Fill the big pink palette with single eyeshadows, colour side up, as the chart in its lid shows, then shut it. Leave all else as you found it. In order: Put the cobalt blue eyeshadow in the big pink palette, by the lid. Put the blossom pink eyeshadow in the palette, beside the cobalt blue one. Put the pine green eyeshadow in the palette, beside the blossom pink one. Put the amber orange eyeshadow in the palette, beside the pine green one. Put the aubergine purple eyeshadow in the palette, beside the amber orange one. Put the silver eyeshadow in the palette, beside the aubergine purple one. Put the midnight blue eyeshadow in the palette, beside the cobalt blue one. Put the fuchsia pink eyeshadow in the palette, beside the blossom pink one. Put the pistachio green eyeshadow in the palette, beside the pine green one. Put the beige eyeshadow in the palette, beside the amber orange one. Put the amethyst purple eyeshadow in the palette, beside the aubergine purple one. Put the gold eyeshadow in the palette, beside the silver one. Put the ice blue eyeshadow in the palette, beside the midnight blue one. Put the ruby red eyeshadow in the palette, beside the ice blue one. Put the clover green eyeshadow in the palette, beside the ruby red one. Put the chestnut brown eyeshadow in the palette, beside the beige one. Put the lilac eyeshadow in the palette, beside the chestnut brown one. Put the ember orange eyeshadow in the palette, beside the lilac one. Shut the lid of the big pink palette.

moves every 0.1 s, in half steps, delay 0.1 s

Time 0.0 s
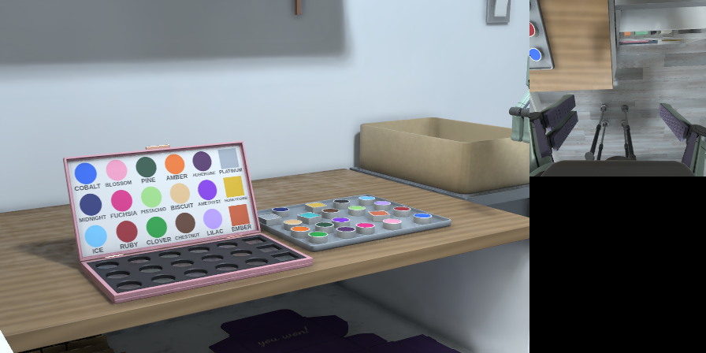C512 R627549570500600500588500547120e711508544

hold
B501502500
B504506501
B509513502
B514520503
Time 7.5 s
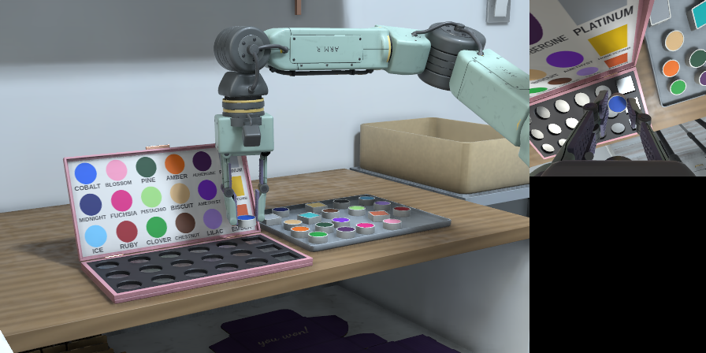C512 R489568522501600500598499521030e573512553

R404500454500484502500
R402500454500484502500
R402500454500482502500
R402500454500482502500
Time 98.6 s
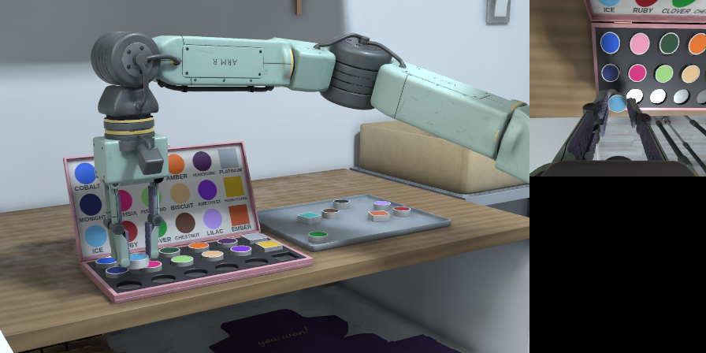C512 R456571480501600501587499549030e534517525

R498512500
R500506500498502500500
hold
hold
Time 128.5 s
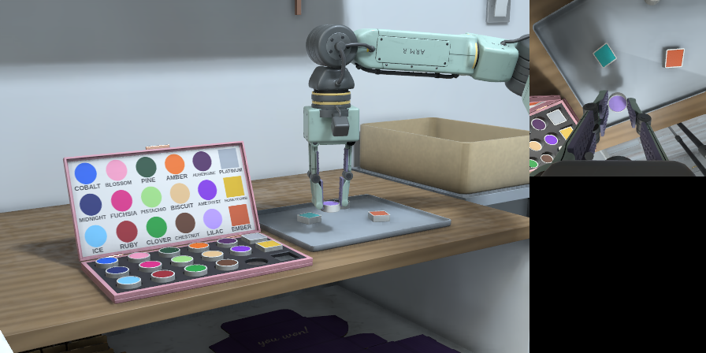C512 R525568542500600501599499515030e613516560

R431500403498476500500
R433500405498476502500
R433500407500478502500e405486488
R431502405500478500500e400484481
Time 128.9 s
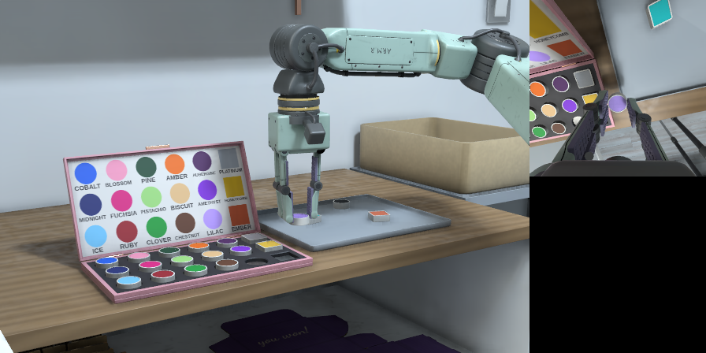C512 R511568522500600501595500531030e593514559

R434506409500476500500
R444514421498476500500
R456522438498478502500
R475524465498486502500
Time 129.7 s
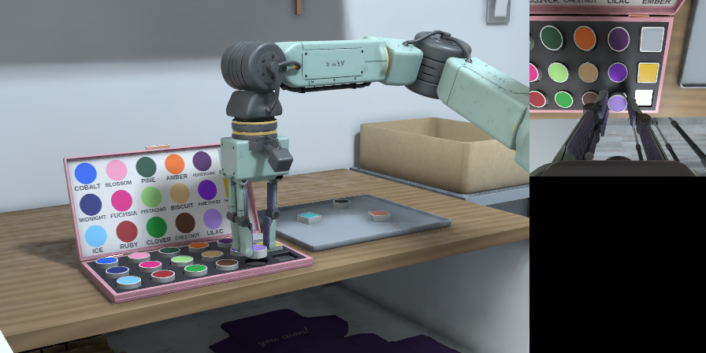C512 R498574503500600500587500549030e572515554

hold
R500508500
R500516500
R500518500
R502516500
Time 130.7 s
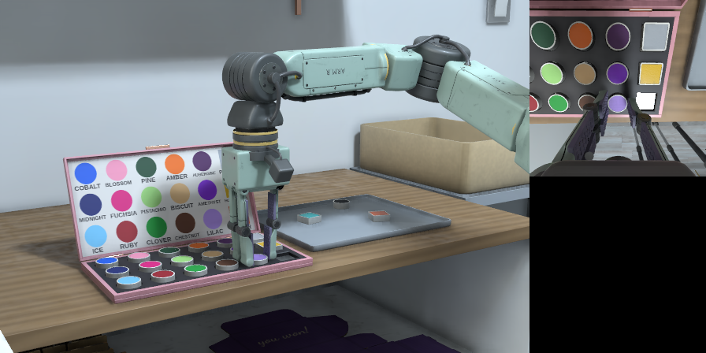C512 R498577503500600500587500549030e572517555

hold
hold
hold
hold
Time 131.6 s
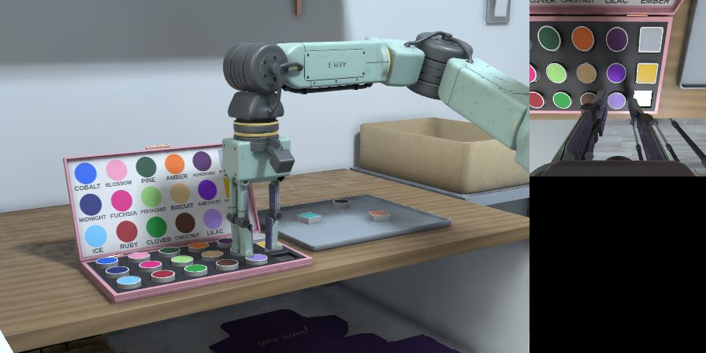C512 R500572505500600500588500548034e575515555

R556476566500512500500
R566488577500512498500
R571496582500512498500
R569498583500510500500
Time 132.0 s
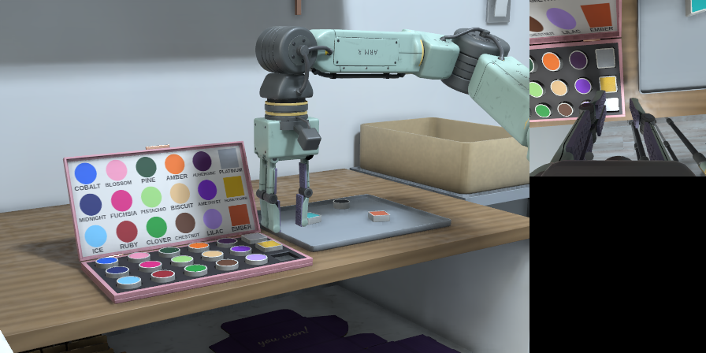C512 R513568521500600500592500540038e594515560

R569500583502510500500
R571500584502512498500
R571502582500512498500
R569500581500512500500
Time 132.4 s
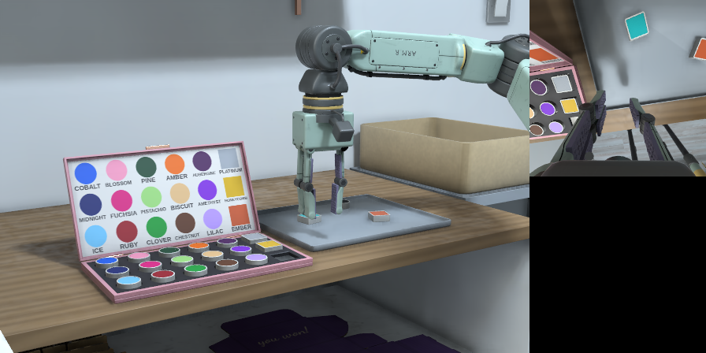C512 R527568538500600500595500533038e615518560

R569500583500512500500
R569500583502510498500
R571502584502510498500
R568506579500512498500
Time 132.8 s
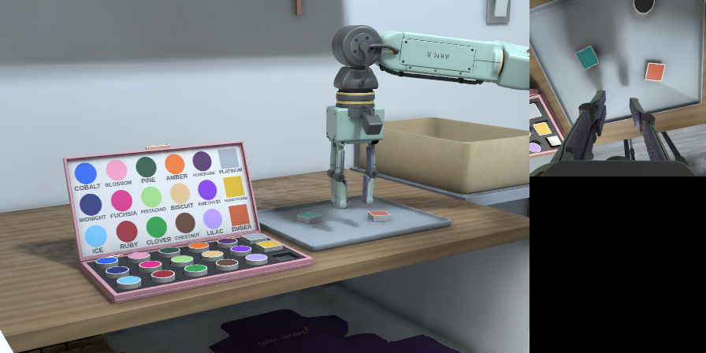C512 R542569555500600500597500525038e632522558

R559516568500512500500
R544522552502510500500
R523522529502506500500
R508520513
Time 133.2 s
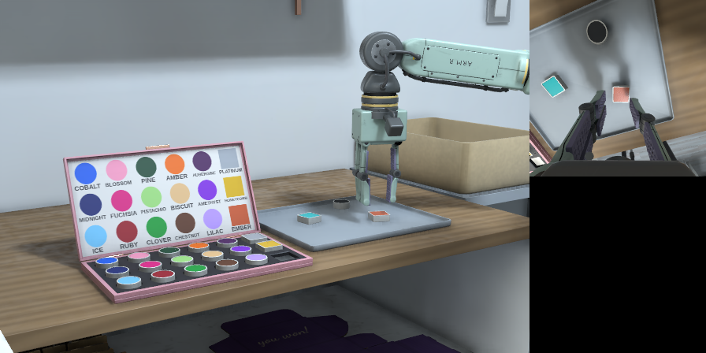C512 R552572567500600500598500518038e641526555

R500514502
hold
hold
hold
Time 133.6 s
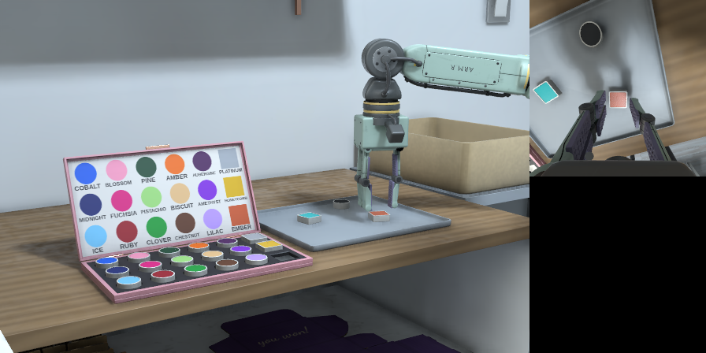C512 R552574567500600500598500518038e641526555

R500512500
R500522500
R500522500
R500512500500500500489
hold
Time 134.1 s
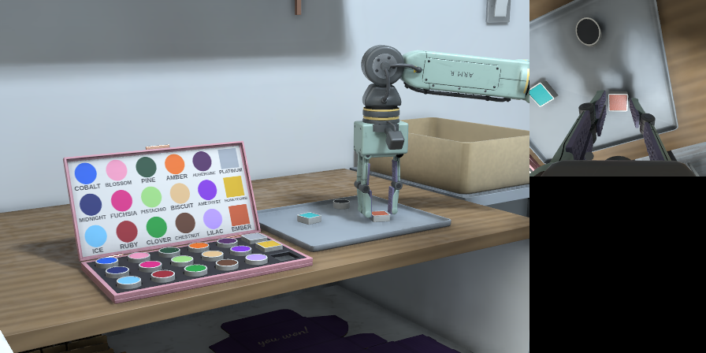C512 R552578567500600500598500518038e641528555

hold
R500498500
hold
hold
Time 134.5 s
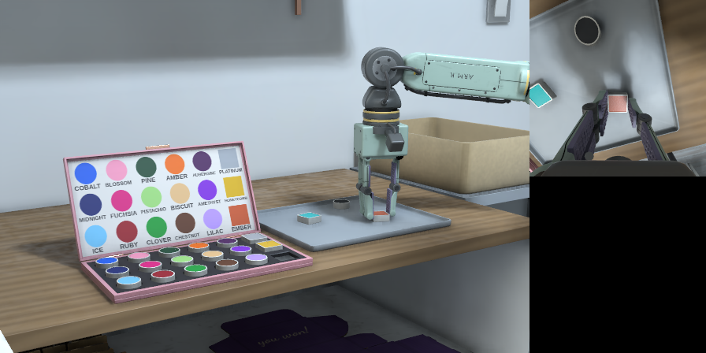C512 R552578567500600500598500518031e641528555

hold
R500484498
R495468495
R482456476500496500500
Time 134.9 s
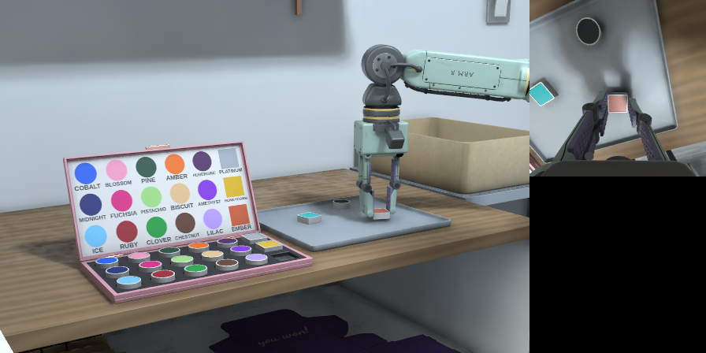C512 R552574566500600500598500518031e641526555

R465458453500490498500
R447470431500488498500
R437484416500486500500
R434496413500486500500
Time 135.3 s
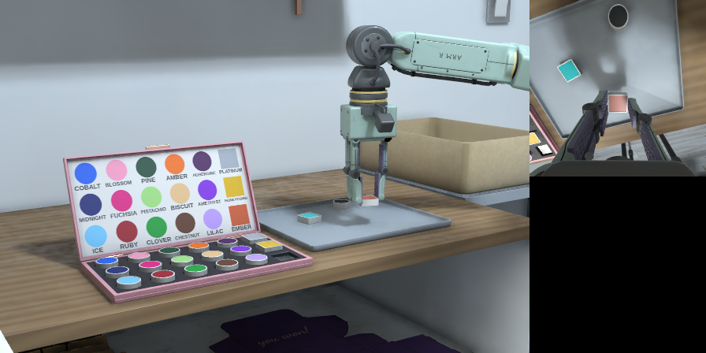C512 R542568553501600501597499526031e631521558

R434500413498488500500
R434500413498488500500
R434500411498486502500e416478507
R434500411500486502500
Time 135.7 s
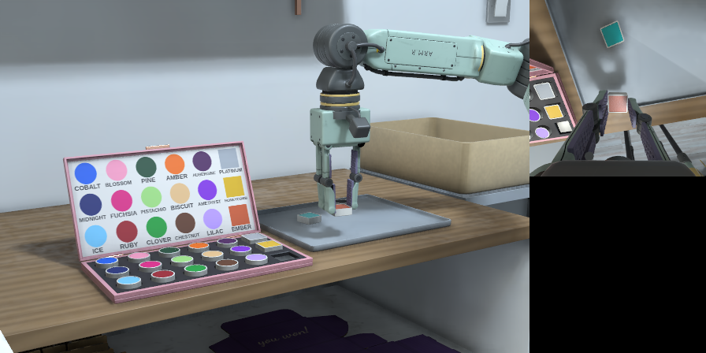C512 R528568535501600500594499535031e614517560

R434500413500488502500
R434502413498488500500
R435506415498488500500
R445514427498486500500
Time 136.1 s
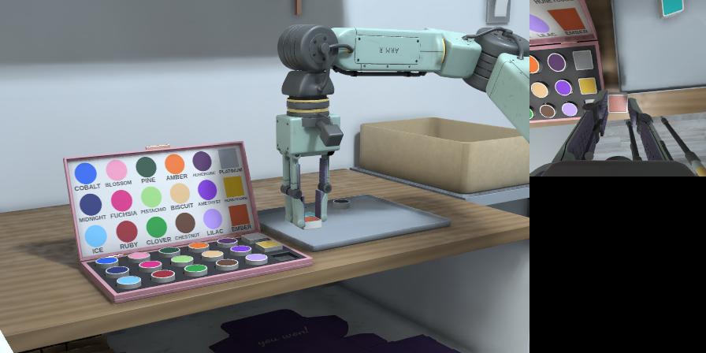C512 R514569517501600500590499543031e593514559

R457522446500488502500
R477524469500492502500
R492520487
R500512498
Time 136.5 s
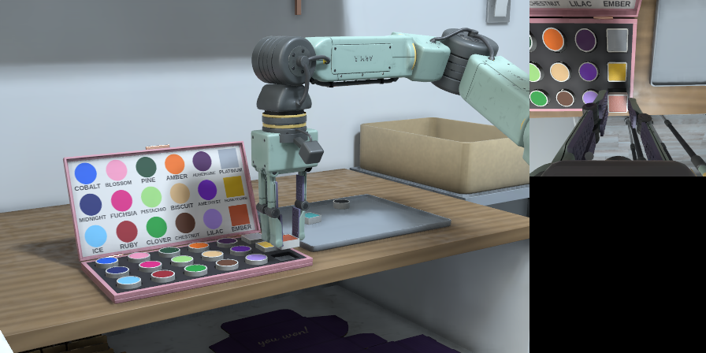C512 R508573509500600501587499549031e584515558

hold
hold
hold
R500508500
R500516500
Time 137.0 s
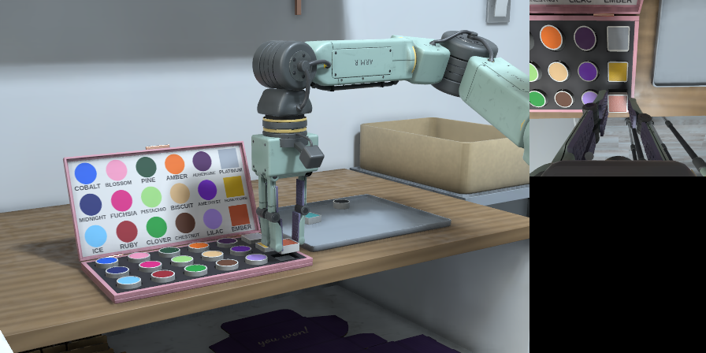C512 R508574509500600500587500549031e584515558

R500518500
R498514502
R500508500
R500504500498502500500
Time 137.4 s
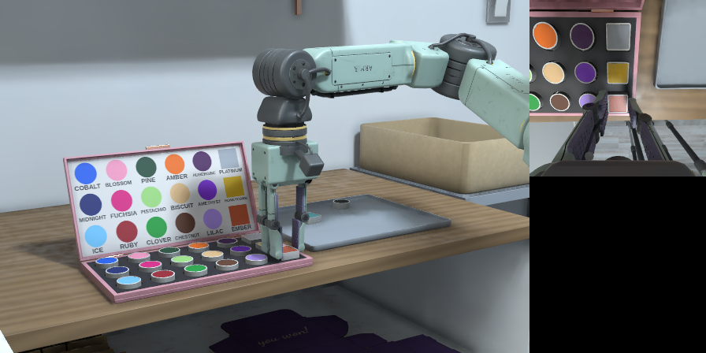C512 R508577509500600501587500549031e584517558

hold
hold
R500500500500500500510
R500500500500500500504
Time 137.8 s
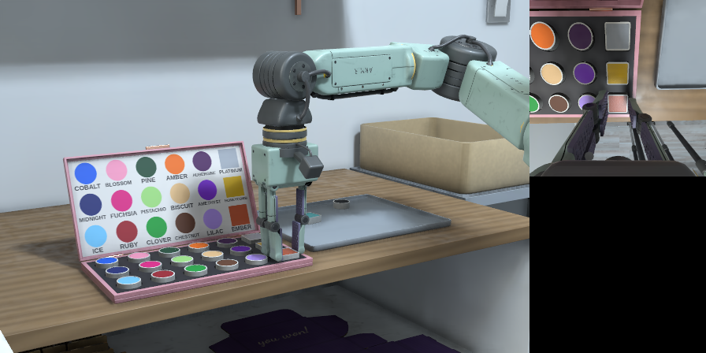C512 R508577509500600500588500548033e584517559

hold
hold
hold
hold
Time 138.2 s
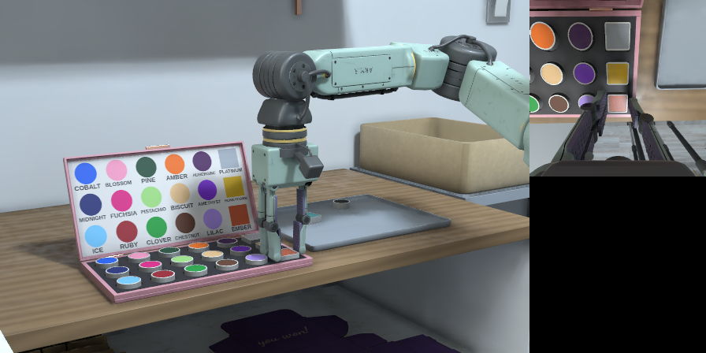C512 R508577509500600500588500548035e584517559

hold
R500482500
R498462500502500500500
R491438505509500503500
R483422511515498508500
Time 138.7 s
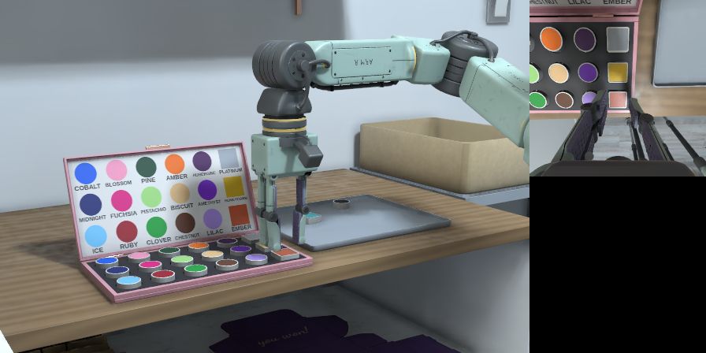C512 R508570509499600502588500548035e584513557

R470408519518498509500
R458402529518500509500e475474482
R447404534518500509500e467480481
R443412537518500509500e468470474
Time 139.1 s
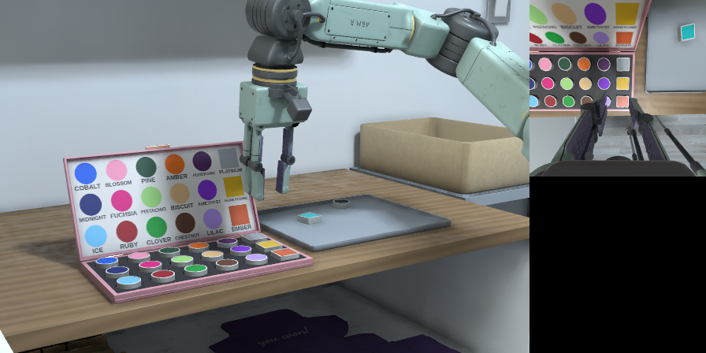C512 R498548516491598516587500549035e580506553

R432420545520500511500
R423436550520500511500
R415458555520500511500
R408472558520500511500
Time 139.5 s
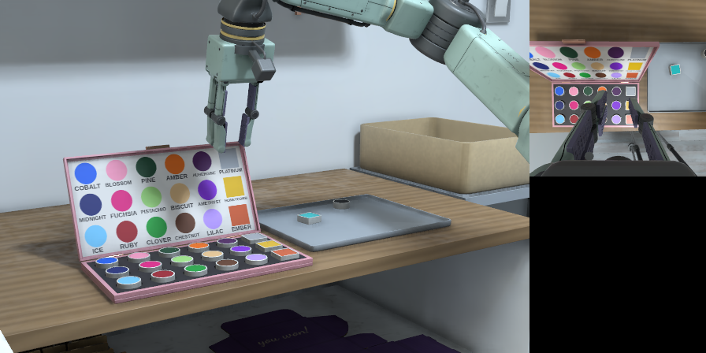C512 R484536525485595527588500548035e572499547

R404486561520500511500e441520483
R402498563520500511500e437532485
R402508563518500511500
R408510558518498511500
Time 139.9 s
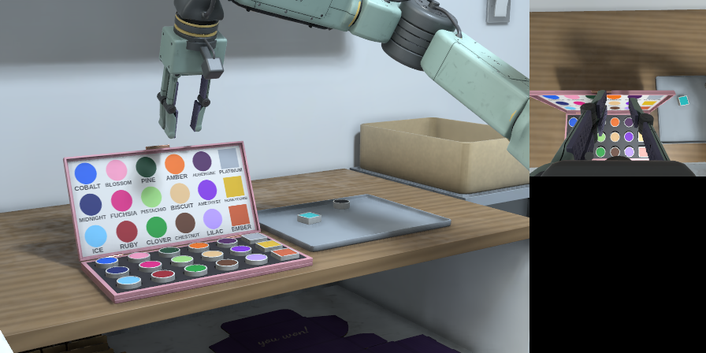C512 R462535539478589540588500548035e560503542

R435524540513498508500
R465538521
R487538508
R498530500
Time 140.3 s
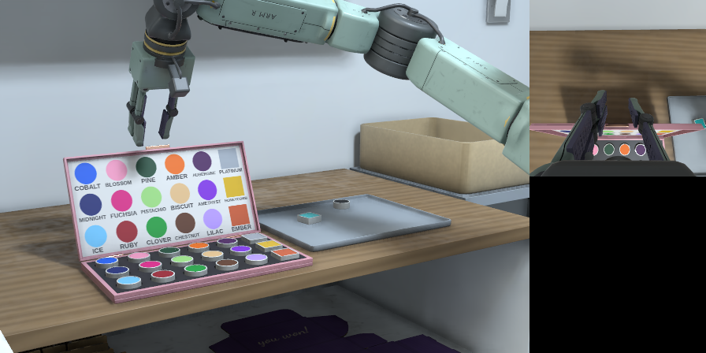C512 R455540543476587544587500549035e555506541

R502518498
hold
hold
hold
R508500485498500500500
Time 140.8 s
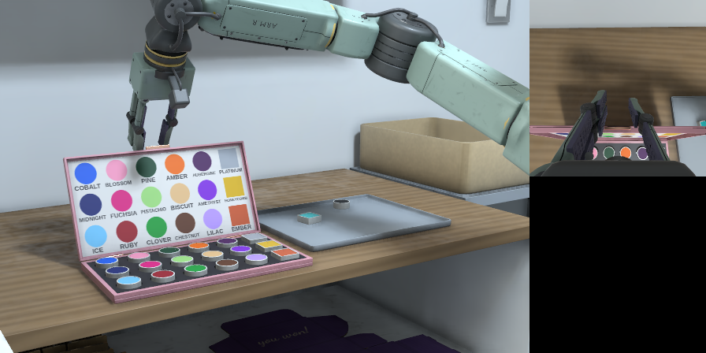C512 R455543543476587544587500549035e555507541

R517500467496500499500
R527494449491500493500
R535492436484500488500
R544498419478500485500
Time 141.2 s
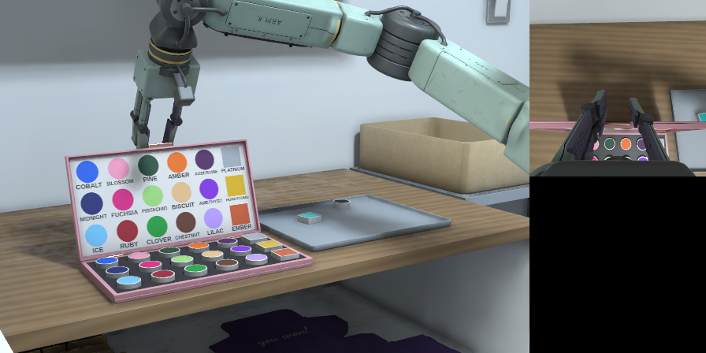C512 R459541536478589540587500549035e556506541

R552506405471500484500
R554520403469500482500
R551536409469500482500e492532511
R546552418469500482500
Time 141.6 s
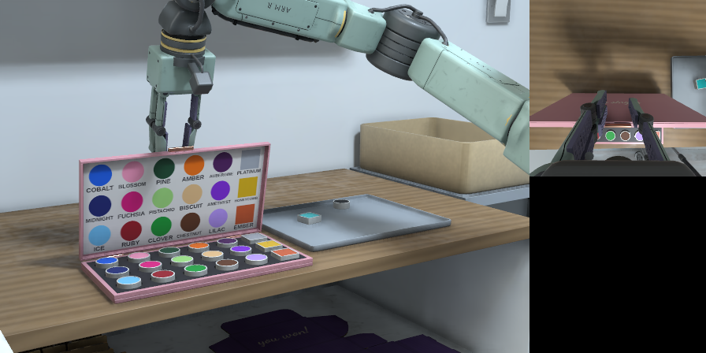C512 R470544517488597521587500549035e555508542

R543568423469500482500
R535582436476500485500
R530588445482500489500
R522584460
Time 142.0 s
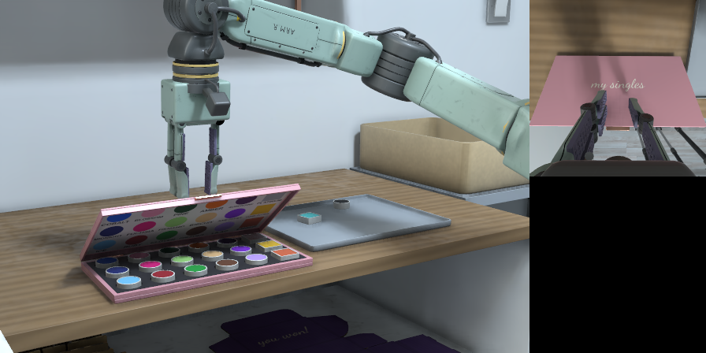C512 R478558502498600503587500549035e554519546

R514568474
R508548487
R503534493498500500500
R502524498
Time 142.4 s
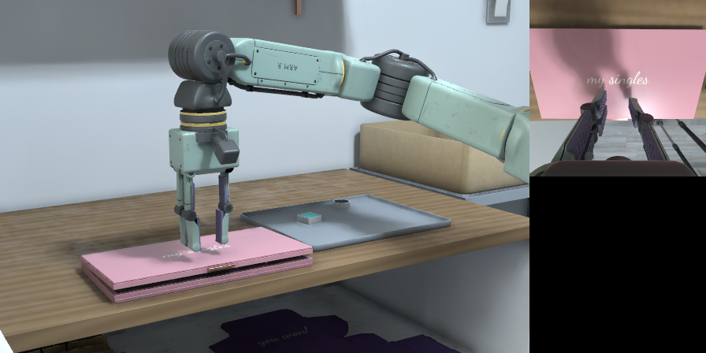C512 R481571497500600501587500549035e554525548

R502520498
R500518498
R502522500
R500522500
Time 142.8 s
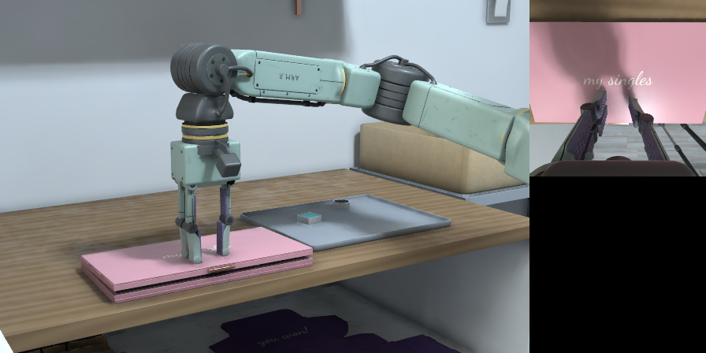C512 R481574497499600500587501549035e554526548

hold
hold
R500514500
R500512500
R500498500
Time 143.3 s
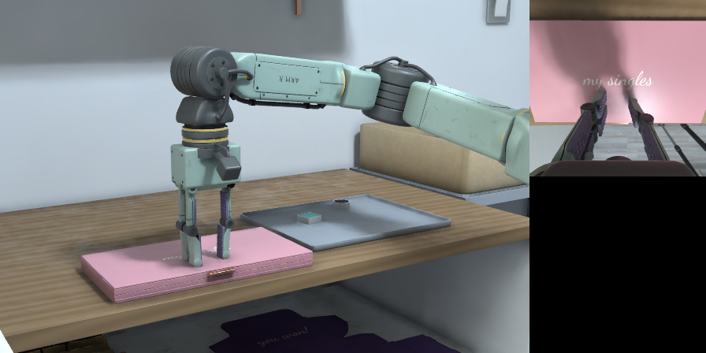C512 R481575497500600500587500549035e554526548

R500478500500500498540
R503446493500500500540
R509420482500500500540
R521414464500500500540
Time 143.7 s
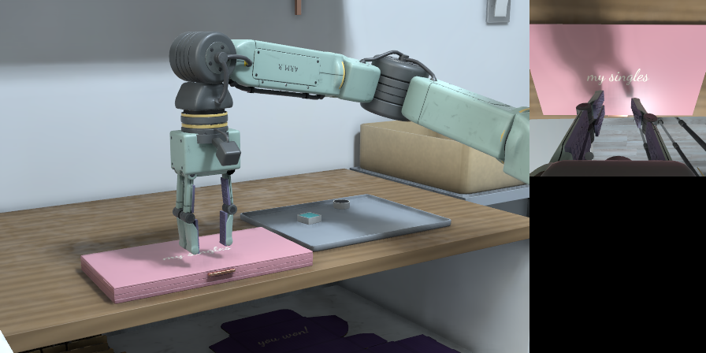C512 R482566495500600500587500549052e554521547

R528418447500500500540
R534432440500500500540
R530450447
R521472464
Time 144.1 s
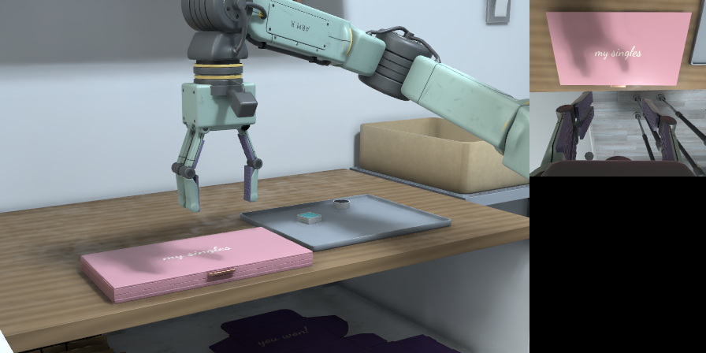C512 R488551484500600500588500548087e553513543

R511486478
R505494491
hold
hold
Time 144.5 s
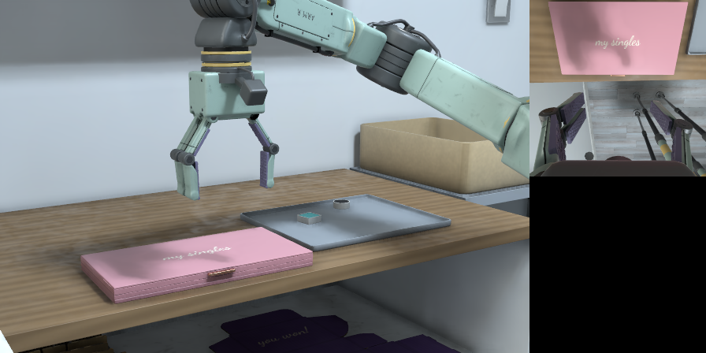C512 R490549481500600500587500548100e553512542

hold
hold
hold
hold
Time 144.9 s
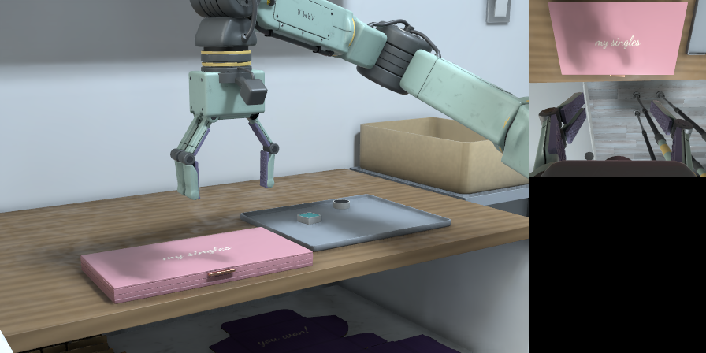C512 R489549481500600500587500548100e553512542

hold
hold
hold
hold
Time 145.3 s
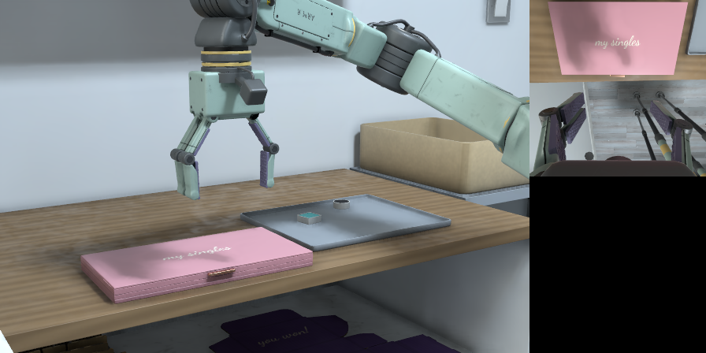C512 R489549481500600500587500548100e553512542

done
